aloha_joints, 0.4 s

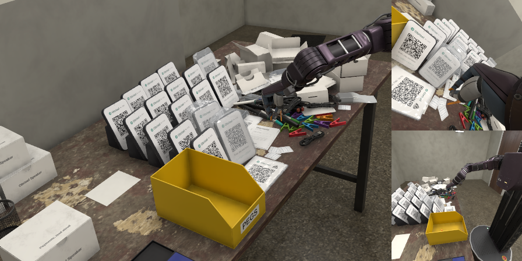R joints 65 53 -81 121 -147 79 -102, 495 -163 915, 5 -1 -100, 99 -11 5, 0, tips 13 32 104, 14 44 105, 6 37 56, -8 34 50, -18 34 46. Torso joints 676. Camera -38 801 1521, 56 -66 -50, -80 -60 -10
[1.139, 0.922, -1.411, 2.113, -2.572, 1.370, -1.780, 0.00, 0.013, 0.032, 0.104, 0.014, 0.044, 0.105, 0.006, 0.037, 0.056, -0.008, 0.034, 0.050, -0.018, 0.034, 0.046, 0.676]

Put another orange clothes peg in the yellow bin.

[1.425, 0.645, -1.684, 2.028, -2.446, 1.341, -1.663, 0.00, 0.013, 0.038, 0.103, 0.015, 0.039, 0.103, 0.006, 0.037, 0.056, -0.008, 0.035, 0.050, -0.018, 0.034, 0.046, 0.676]
